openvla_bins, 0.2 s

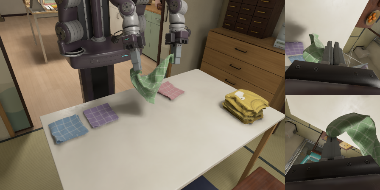R -20 -110 772, 17 98 11, 36 -17 92, 2. L 144 -147 845, -2 99 16, 57 14 -81, 6. Base. Camera 1420, 4 -83 -56

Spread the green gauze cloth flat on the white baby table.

137 122 133 129 125 126 0 120 130 122 128 132 131 11 128 128 128
